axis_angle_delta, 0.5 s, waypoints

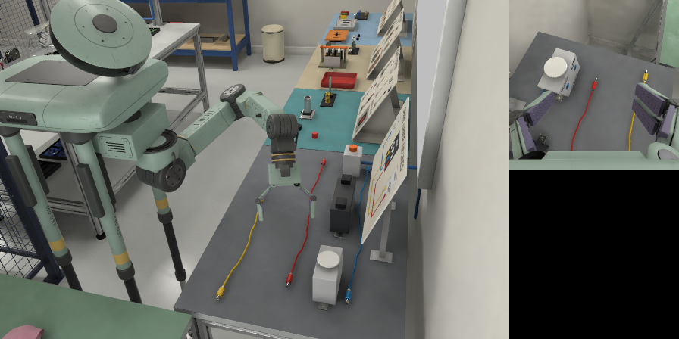R 632 -89 170, 16 -56 -81, -96 -29 1, 120. Base. Camera 857 -944 918, -28 79 -55, 95 29 -7

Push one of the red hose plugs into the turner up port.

position: 0.2 0.6 -0.2; rotation: 0.74 -0.02 0.67 1.4
base: 0.0 0.0 0.0
